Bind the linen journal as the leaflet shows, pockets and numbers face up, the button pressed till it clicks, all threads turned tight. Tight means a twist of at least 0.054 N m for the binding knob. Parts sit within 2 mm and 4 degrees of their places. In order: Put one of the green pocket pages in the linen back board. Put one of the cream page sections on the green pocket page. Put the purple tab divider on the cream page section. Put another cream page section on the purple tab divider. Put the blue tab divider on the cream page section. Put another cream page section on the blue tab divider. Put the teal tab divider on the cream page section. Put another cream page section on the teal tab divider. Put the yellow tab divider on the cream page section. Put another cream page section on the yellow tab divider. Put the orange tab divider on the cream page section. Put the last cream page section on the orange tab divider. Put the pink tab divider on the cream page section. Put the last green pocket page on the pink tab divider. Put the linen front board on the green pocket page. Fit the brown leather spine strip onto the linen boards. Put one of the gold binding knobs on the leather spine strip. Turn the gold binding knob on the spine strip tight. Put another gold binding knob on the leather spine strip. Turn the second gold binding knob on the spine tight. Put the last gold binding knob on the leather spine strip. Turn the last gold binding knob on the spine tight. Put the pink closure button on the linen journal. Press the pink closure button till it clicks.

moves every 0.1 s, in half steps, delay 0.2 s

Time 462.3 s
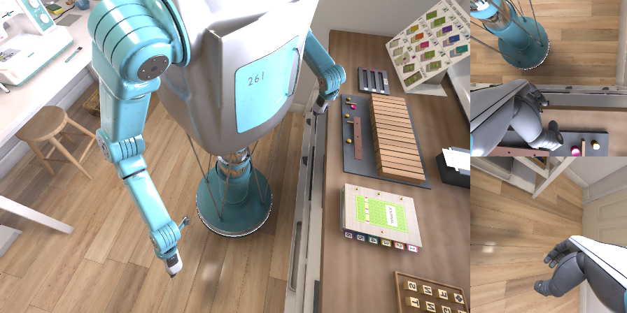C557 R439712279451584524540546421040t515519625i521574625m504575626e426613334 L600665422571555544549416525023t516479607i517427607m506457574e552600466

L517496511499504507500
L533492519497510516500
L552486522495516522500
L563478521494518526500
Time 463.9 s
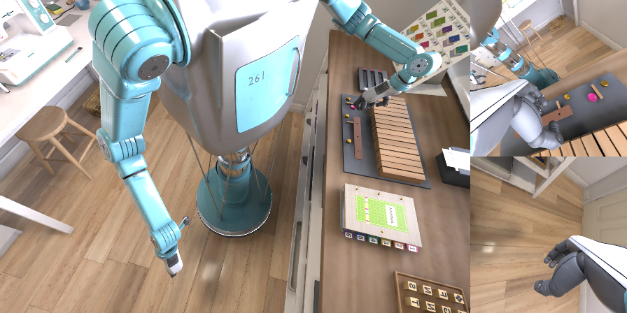C557 R440712279451584524540546421040t515519625i521574625m504575626e426613335 L631654401528596508596473495023t516479607i517427607m506457574e601591447

L479548450493520528500e513522433
L476550457494518526500e511520436
L483542468495516522500
L486532479497512516500
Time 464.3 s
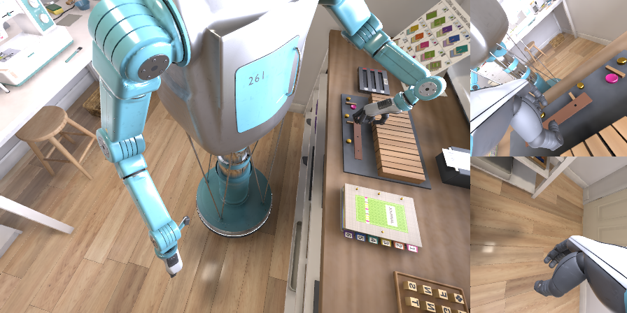C557 R440712279451584524540546421040t515519625i521574625m504575626e426613334 L626664390507600502598493481023t516479607i517427607m506457574e605595432

L492516488499506507500
hold
L500500500
hold
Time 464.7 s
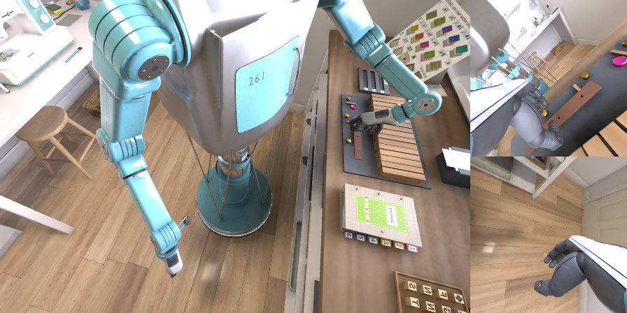C557 R440712279451584524540546421040t515519625i521574625m504575626e426613335 L624668386500600500597500475023t516479607i517427607m506457574e605597426

L500504500
L500518500
L500532500
L500536500500498500500
L500534503
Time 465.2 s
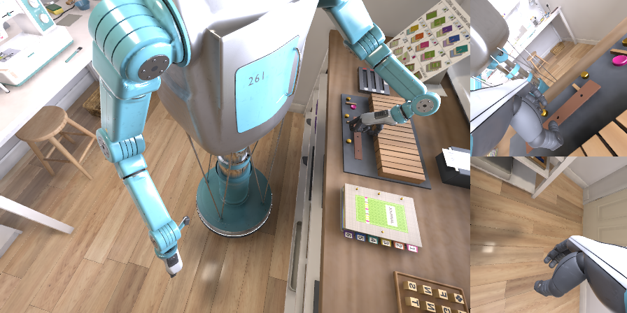C557 R440712279451584524540546421040t515519625i521574625m504575626e426613335 L624670387500600500597500476023t516479607i517427607m506457574e604598425

L499526502
L500516500
L501512498
L500510500
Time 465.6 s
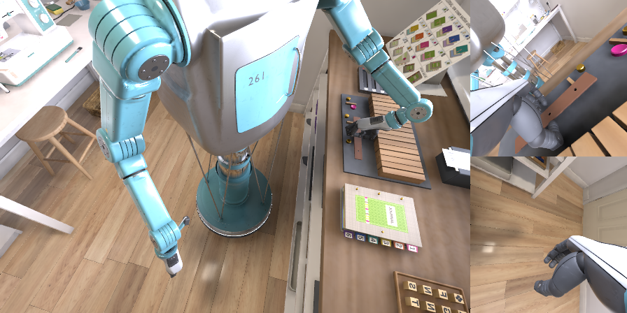C557 R440712279451584524540546421040t515519625i521574625m504575626e426613335 L624677387500600500597500476023t516479607i517427607m506457574e603600421

L500508500
hold
hold
L500500500i499501501
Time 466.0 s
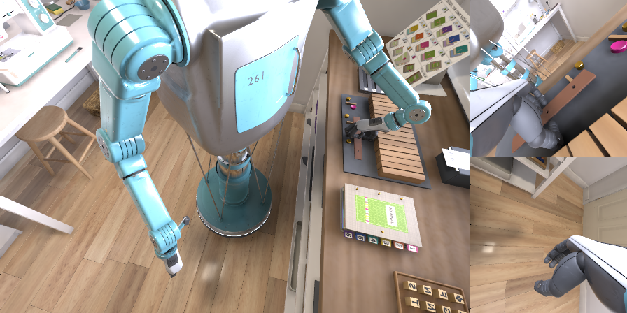C557 R439712279451584524540546421040t515519625i521574625m504575626e426613335 L624678387500600500597500477023t516479606i517426607m506457574e603600421

L500494500t501497500i500502501
L500494500t501495500i500504501
L499496502i501505500
Li500505500
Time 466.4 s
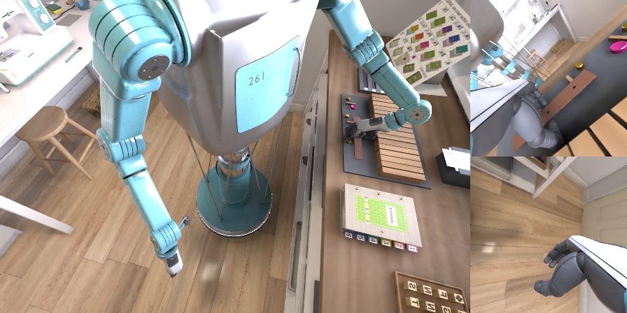C557 R440712279451584524540546421040t515519625i521574625m504575626e426613335 L624677387500600500597500476020t517477606i517428608m506457574e603600421

Li501505500
Lt500499500i501505500
Lt500498500i500501500
Lt500500499i500501499
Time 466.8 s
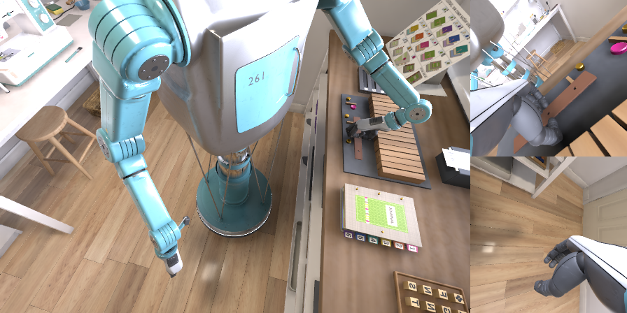C557 R440712279451584524540546421040t515519625i521574625m504575626e426613335 L624677387500600500597500476014t517474607i517433608m506457574e603600422

Lt500498499i500502499m500500497
hold
Lt500497499i500504499m500500497
Lt500497499m500500497
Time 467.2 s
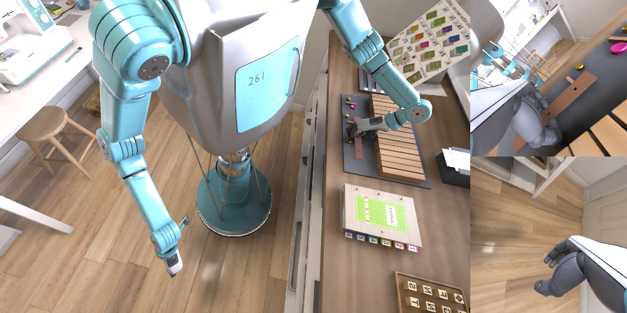C557 R440712279451584524540546421040t515519625i521574625m504575626e426613335 L624677387500600500597500476014t517474606i517434607m506456572e603600422

Li501505499m500500497
Lm500500497
Lm500500497
L500500500
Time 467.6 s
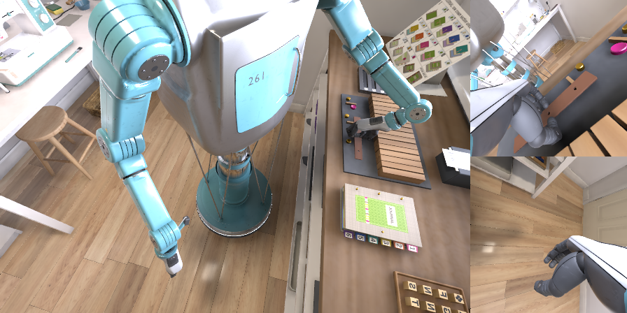C557 R440712279451584524540546421040t515519625i521574625m504575626e426613335 L624677387500600500597500476012t517473606i518435608m506456568e603600422

L500494500m500500497
L500486500
L500476500
L500468500
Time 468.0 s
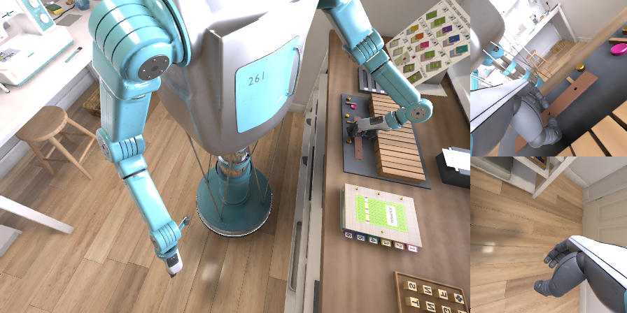C557 R440712279451584524540546421040t515519625i521574625m504575626e426613335 L624676387500600500597500476012t517473606i518435608m506456565e603600422

L498460493499492502500
L495458481499482502500
L492464465500474500500
L490472453500468500500
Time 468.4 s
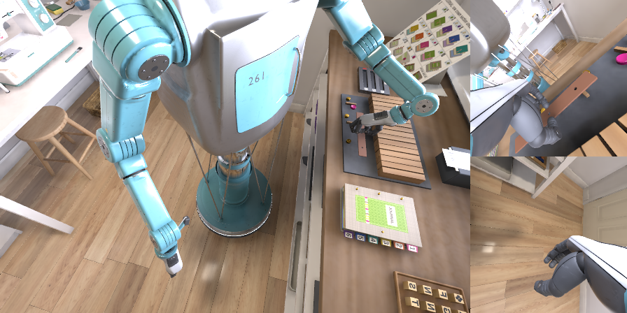C557 R440712279451584524540546421040t515519625i521574625m504575626e426613335 L624669385500600500598500481012t517472607i518435608m506456564e604598425

L487480446498464499500
L487484443498462499500
L486488442497462500500
L486490442497462500500
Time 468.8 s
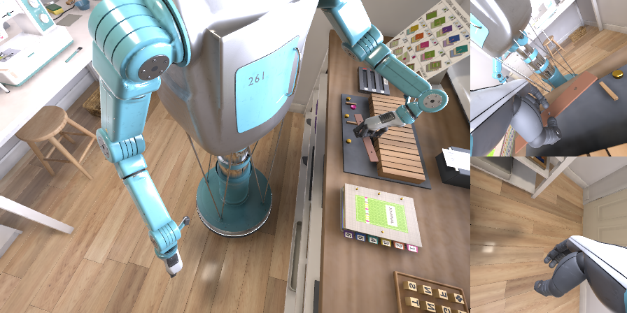C557 R440712279451584524540546421040t515519625i521574625m504575626e426613335 L622663375501600500600499505012t517472607i518435608m506456564e603599425

L487492443498462499500
L488494441500462500500
L487496440497464500500
L487496440497464500500
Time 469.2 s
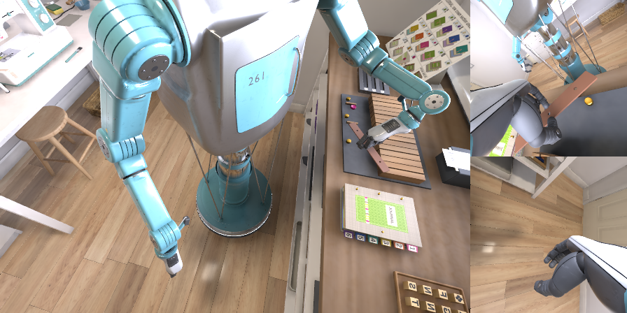C557 R440712279451584524540546421040t515519625i521574625m504575626e426613335 L619661363502600499594499533012t517472607i518435608m506456564e601602423

L486498442498464499500
L487498440498462499500
L487498440498462499500
L486500442498464499500
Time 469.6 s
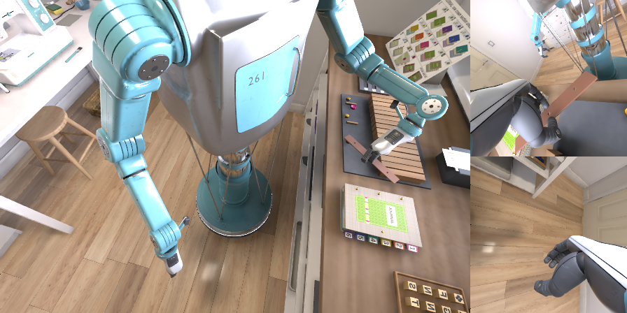C557 R440712279451584524540546421040t515519625i521574625m504575626e426613335 L616660349502600499582499558012t517472607i518435608m506456564e598605419

L486502442498464499500
L487502440498462499500
L487504440498462499500
L486508442498464499500
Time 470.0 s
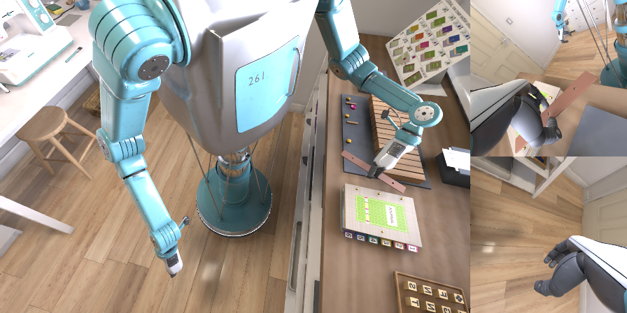C557 R440712279451584524540546421040t515519625i521574625m504575626e426613335 L613660335503600499559499581012t517472607i518435608m506456564e592609413

L486512445498464499500
L486514447497464497500
L490516458498470499500
L494514472498480499500
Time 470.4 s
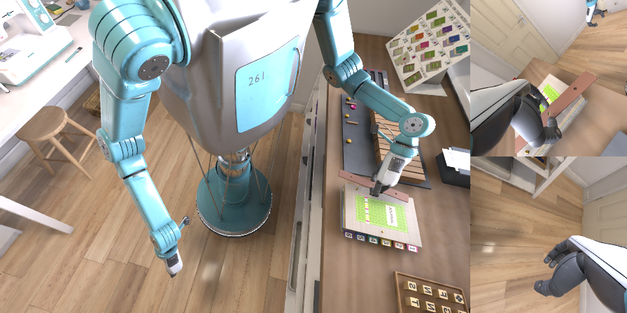C557 R440712279451584524540546421040t515519625i521574625m504575626e426613335 L610662324503600500538499593012t517472607i518435608m506456564e588612408

L499508486498490499500
L498504496
hold
hold
